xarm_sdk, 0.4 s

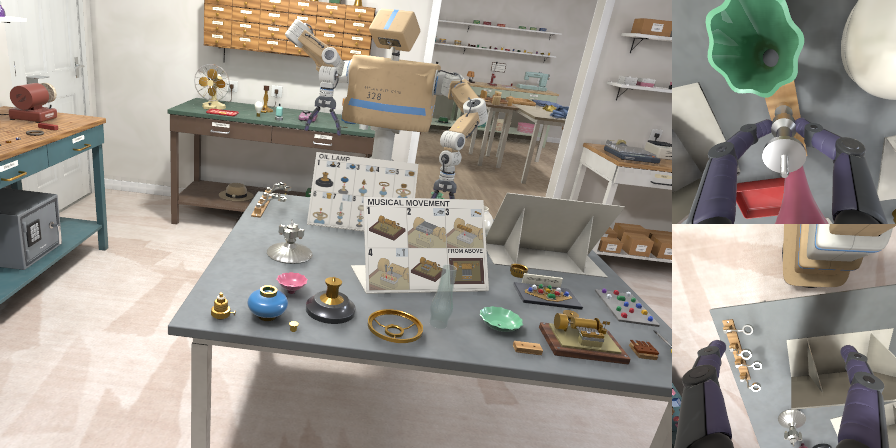R 336 -234 324, 0 0 -100, 0 100 0, 126, tips 0 -74 146, 0 74 147. L 444 325 75, -1 1 -100, 0 100 1, 21, tips 0 19 145, 0 -19 146. Base. Camera 2531 286 766, -92 -17 -36, -22 97 10
right.set_servo_cartesian([335.8, -234.4, 323.9, 180.0, -0.1, 180.0])
right.set_gripper_position(850)
right.move_thumb(0.0, -74.4, 146.1)
right.move_index(0.0, 73.6, 146.7)
left.set_servo_cartesian([444.3, 325.5, 75.2, 179.6, -0.4, 179.8])
left.set_gripper_position(141)
left.move_thumb(0.0, 18.8, 145.4)
left.move_index(0.0, -18.7, 145.9)
base.move(0.0, 0.0, 0.0)

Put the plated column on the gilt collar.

right.set_servo_cartesian([335.7, -234.5, 324.0, 179.9, -0.2, 180.0])
left.set_servo_cartesian([444.7, 325.3, 96.0, 179.7, -0.4, 179.8])
left.set_gripper_position(41)
left.move_thumb(0.0, -7.8, 132.5)
left.move_index(0.0, 19.4, 124.9)
base.move(0.2, 0.1, 0.0)
